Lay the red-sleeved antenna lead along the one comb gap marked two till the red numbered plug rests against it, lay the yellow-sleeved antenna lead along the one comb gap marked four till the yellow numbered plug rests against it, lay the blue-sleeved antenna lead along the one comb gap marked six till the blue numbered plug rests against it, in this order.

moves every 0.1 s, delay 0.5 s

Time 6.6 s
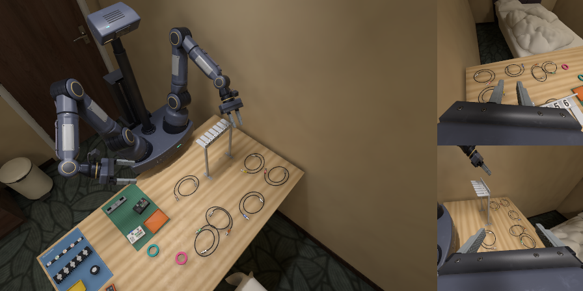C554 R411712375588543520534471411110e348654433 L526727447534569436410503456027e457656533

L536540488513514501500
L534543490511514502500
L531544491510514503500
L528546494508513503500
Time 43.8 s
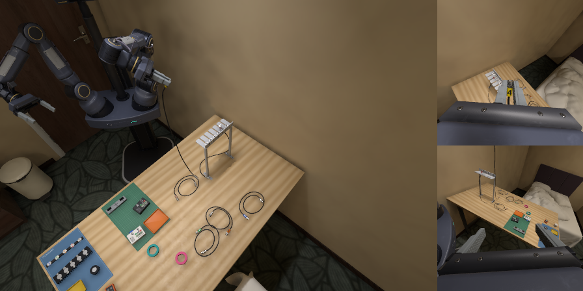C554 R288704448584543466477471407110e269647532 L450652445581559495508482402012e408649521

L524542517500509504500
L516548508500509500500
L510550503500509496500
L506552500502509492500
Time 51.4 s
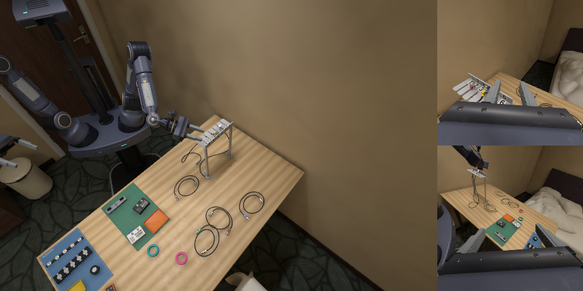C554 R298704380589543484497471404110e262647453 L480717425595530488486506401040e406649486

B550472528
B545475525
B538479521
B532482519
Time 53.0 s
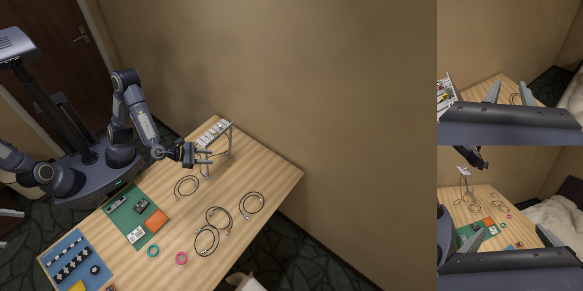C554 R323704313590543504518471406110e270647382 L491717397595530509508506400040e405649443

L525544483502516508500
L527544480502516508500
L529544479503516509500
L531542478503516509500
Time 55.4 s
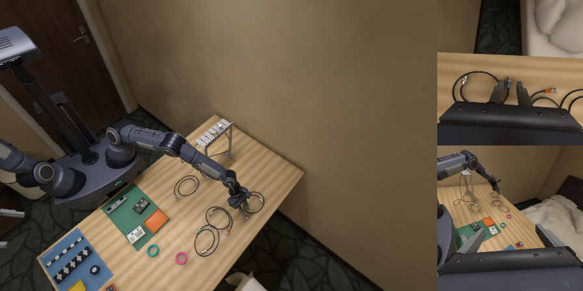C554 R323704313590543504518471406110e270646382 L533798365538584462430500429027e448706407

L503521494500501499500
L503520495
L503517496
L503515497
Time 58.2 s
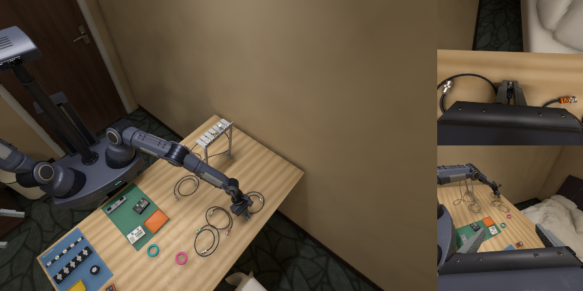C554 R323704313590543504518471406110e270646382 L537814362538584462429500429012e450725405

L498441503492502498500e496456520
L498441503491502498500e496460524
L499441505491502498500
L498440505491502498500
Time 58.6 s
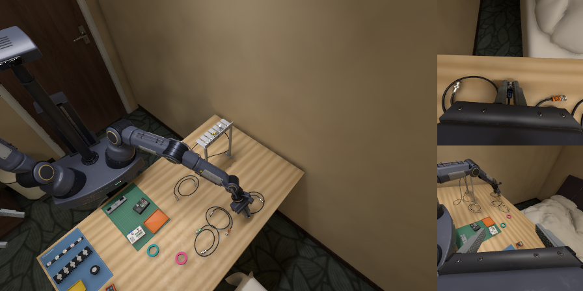C554 R323704313590543504518471406110e270646382 L537801362539583460429500429012e448711406

L497439505491503498500
L497441505491503497500
L498441506491502497500
L498440506491502497500
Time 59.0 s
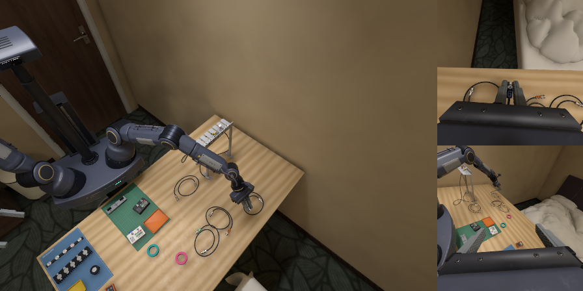C554 R323704313590543504518471406110e270646382 L536777363541577450427494431012e446693415

L498439506491502497500
L498440506491502498500
L498440506492502498500
L498440505492502497500
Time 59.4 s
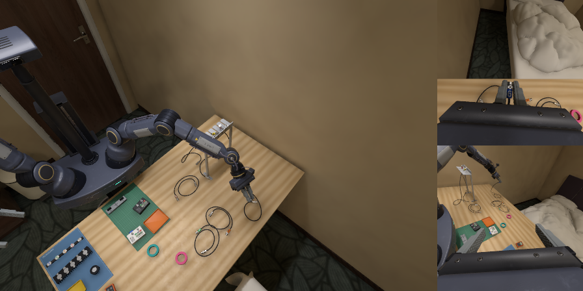C554 R323704313590543504518471406110e270646382 L536752365541568440425488435012e442681423

L497439505492502497500e491488514
L497441505492501497500
L498440505492501497500
L498438503492502497500
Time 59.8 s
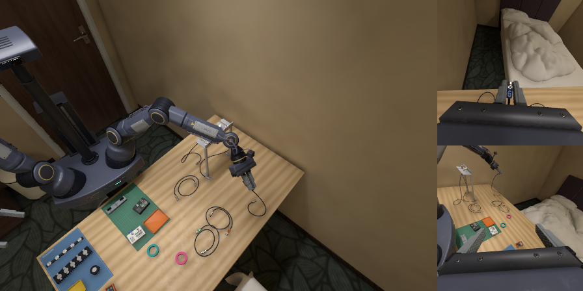C554 R323704313590543504518471406110e270646382 L535728367542558430423483439012e437673429

L498440503493502497500
L496439504493501496500
L492439505493501496500
L484441506493501497500
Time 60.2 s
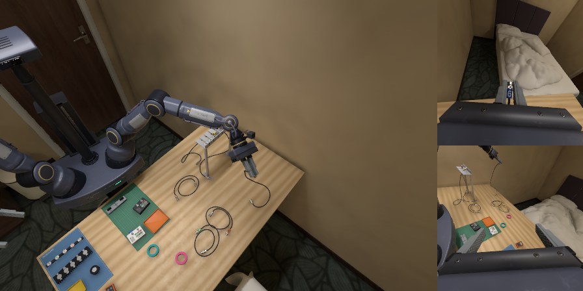C554 R323704313590543504518471406110e270646382 L534703369543548424421480443012e433668434

L476447507493501497500
L465454508493501496500
L456464509494501496500
L448476510495500497500
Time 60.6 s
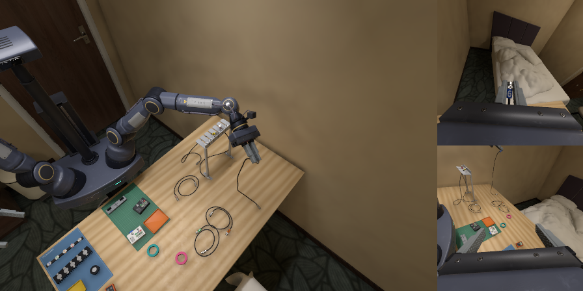C554 R323704313590543504518471406110e270646382 L533678371543538418418478447012e432667435

L444488510496500497500
L443495512496501497500
L443498515495501497500
L445499519496501497500
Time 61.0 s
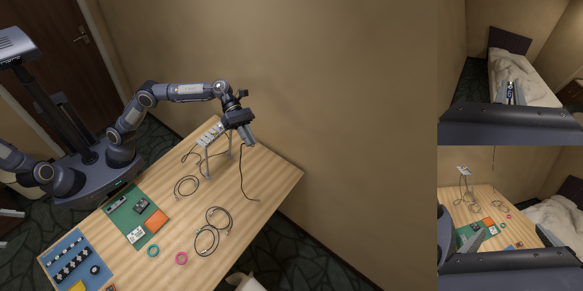C554 R323704313590543504518471406110e270646382 L523658373544528414417477450012e420656442

L445499522496500497500
L447499526497500497500
L450499529497500497500e452508533
L452499532497500497500
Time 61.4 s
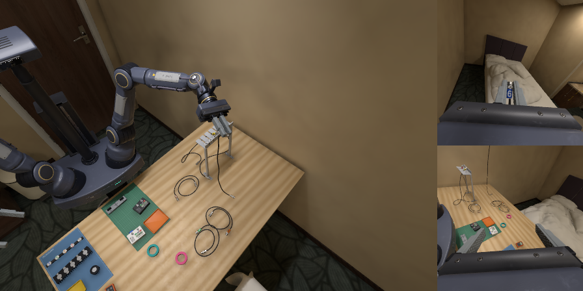C554 R323704313590543504518471406110e270646382 L500653378545520413416478451012e398648459

L453499535497500497500
L456499537497500497500
L459499540498499497500
L462499543498499497500
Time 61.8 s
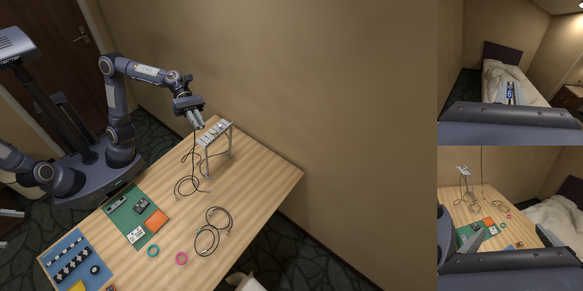C554 R323704313590543504518471406110e270647382 L478652387546512412415479452012e378650475

L465499546498499497500
L473500549498499497500
L483501553499499497500
L502502553499499497500
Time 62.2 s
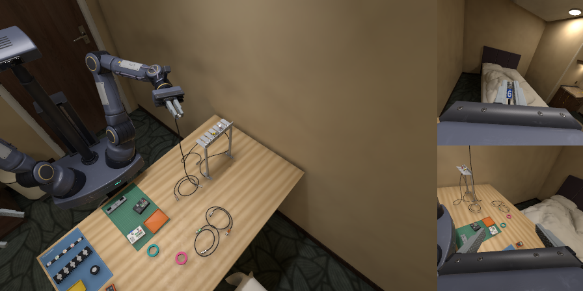C554 R323704313590543504518471406110e270647382 L459652402547506412414481452012e357658486

L520506550499499497500
L530520542499498497500e520507520
L531533532499497497500
L523545520499497496500
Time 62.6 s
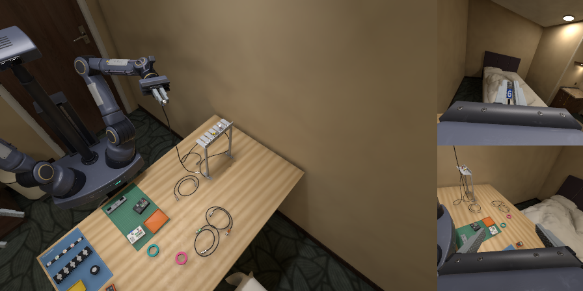C554 R323704313590543504518471406110e270647382 L445652421549500413414483451012e341667491

L516551511499497496500
L511556505500497497500
L508555501500498497500
L507557499500498497500
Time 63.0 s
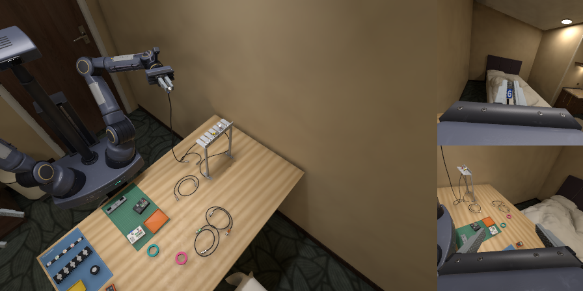C554 R323704313590543504518471406110e270647382 L452658440551496414414487450012e346671499

L508556499500497497500e514538527
L510556499500497497500e517542526
L511555498500497497500e521544523
L512553497501498498500e521540519
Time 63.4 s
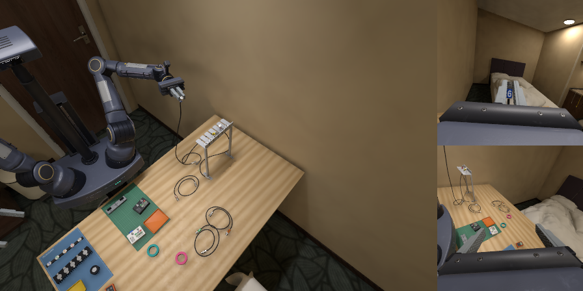C554 R323704313590543504518471406110e270647382 L459679445554492416416491447012e351681509

L512549497501499499500e522528513
L511543496e522517508
L510535496e522509504
L508526496e517508503
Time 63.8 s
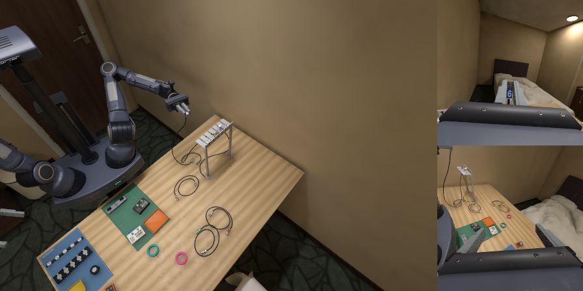C554 R323704313590543504518471406110e270647382 L463703445556488418417494444012e359699520

L506519497e514510502
L504511498e507508502
Le502502501
hold
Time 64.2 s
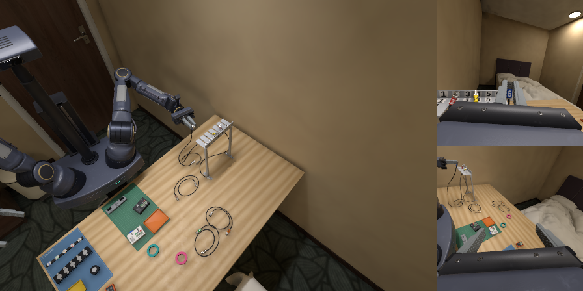C554 R323704314590543504518471406110e270647382 L467723443557487419418496443012e368709524

hold
hold
hold
L500499499
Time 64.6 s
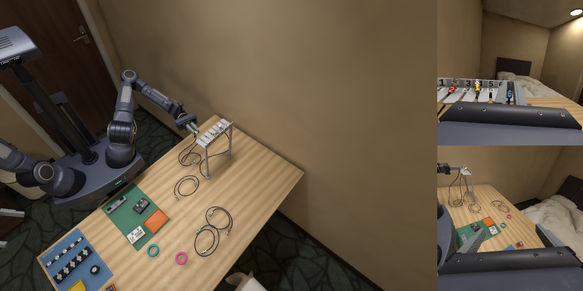C554 R323704313590543504518471406110e270647382 L470730442557487419418496443012e371712525

hold
hold
L500500499
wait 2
L505501497
L510502495
L514503492
L514503489
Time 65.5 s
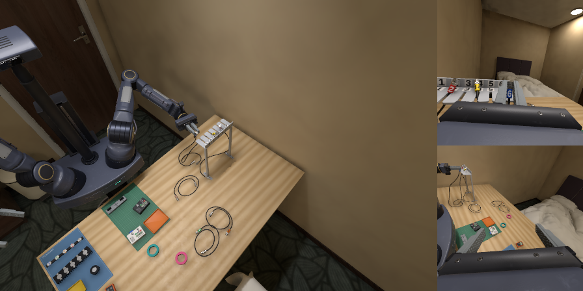C554 R323704313590543504518471406110e270646382 L470730442557487419418496443012e372712525

L514502488
L514502488
L512503488
L510504490
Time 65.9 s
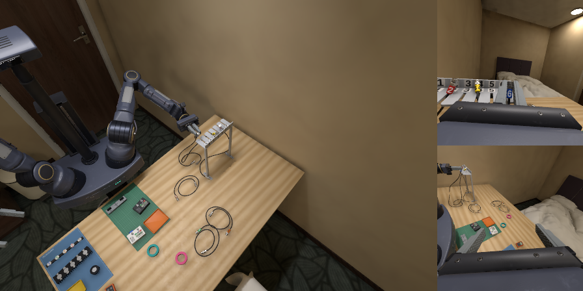C554 R323704313590543504518471406110e270646382 L474731440557487419418496443012e376714526

L507505494
L503505497
hold
hold
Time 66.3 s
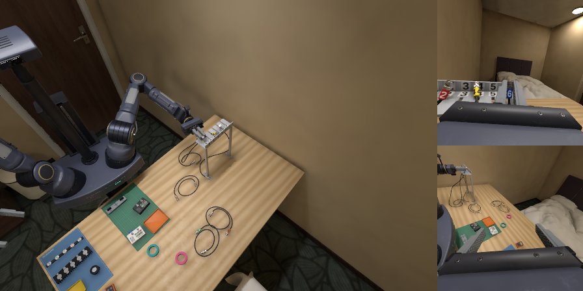C554 R323704313590543504518471406110e270646382 L479732435557487419418496443012e384718526

L500500500500500500500
hold
hold
hold
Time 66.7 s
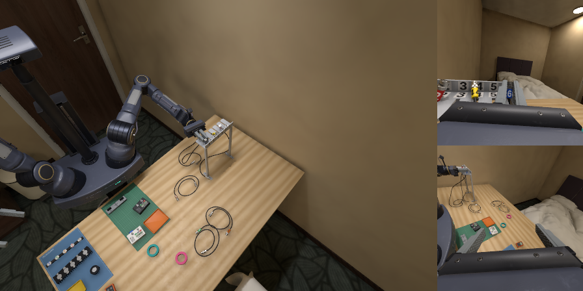C554 R323704313590543504518471406110e270646382 L481733434557487419418496443012e386721525

hold
hold
hold
hold
L500500500500500500520
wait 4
L499499499
hold
hold
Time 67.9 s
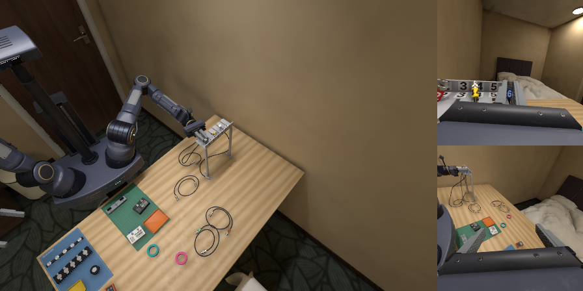C554 R323704313590543504518471406110e270646382 L481733434557487419418496443019e386721525

hold
hold
hold
L492502509e491485500
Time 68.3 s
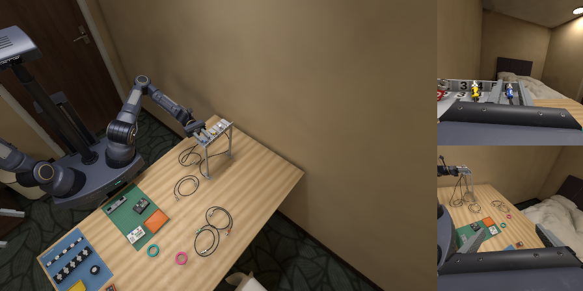C554 R323704313590543504518471406110e270646382 L481733434557487419418496443032e386721525

L485502520e481475500
L481489526
L481472526501500500540
L484458521501500500540
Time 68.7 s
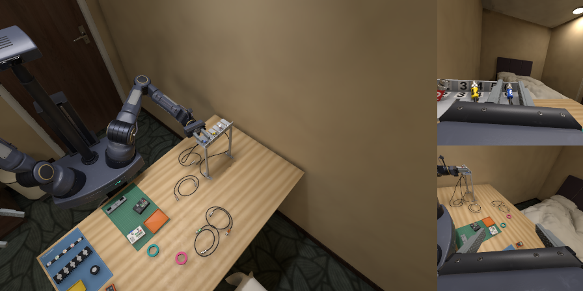C554 R323704313590543504518471406110e270646382 L481733434557487419418496443032e386721526

L487449516500500500540
L487447517499500500540
L485450521499500499540
L482460525499500499540
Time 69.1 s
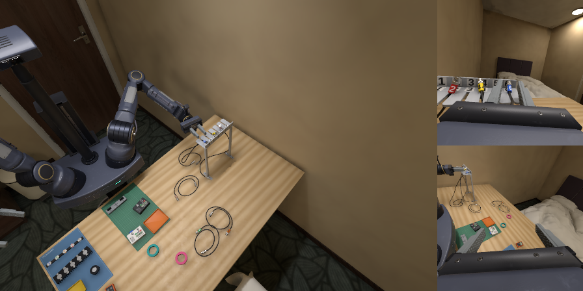C554 R323704314590543504518471406110e270646381 L475729443557487419418496443032e376708524

L481469527500500500539
L483480524
L487488519
L492494511
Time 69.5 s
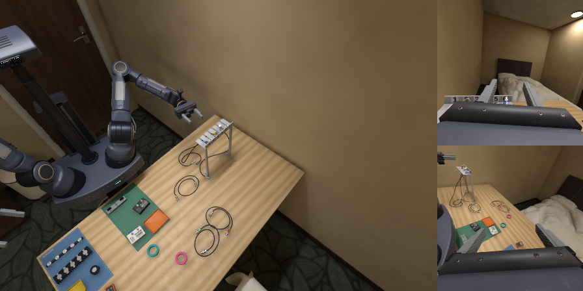C554 R323704313590543504518471406110e270646382 L469709451558488419418496442071e364689517

L498498504499500499500
hold
L500500499
hold
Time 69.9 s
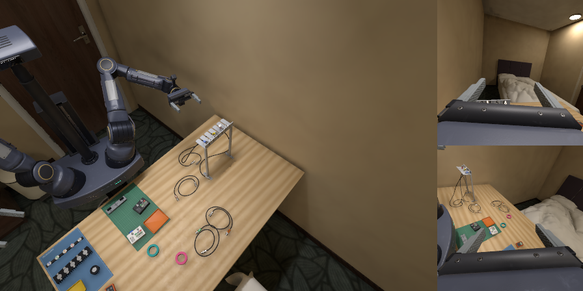C554 R323704313590543504518471406110e270646382 L462699461558488419418496442110e354682511

hold
hold
hold
hold
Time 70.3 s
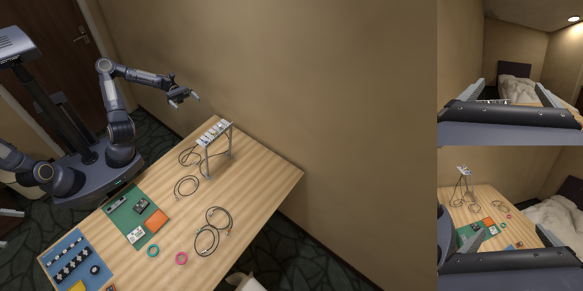C554 R323704313590543504518471406110e270646382 L461699462558487419418496442110e353683511

hold
hold
hold
hold
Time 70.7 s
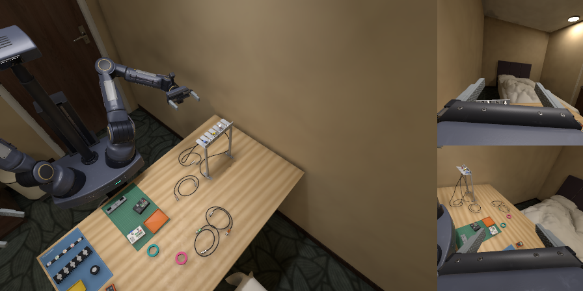C554 R323704313590543504518471406110e270646381 L461699462558487419418496442110e353683511

hold
hold
hold
hold
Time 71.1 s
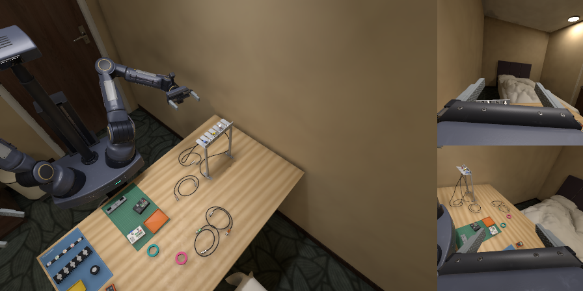C554 R323704313590543504518471406110e270646381 L461699462558487419418496442110e353683511

done
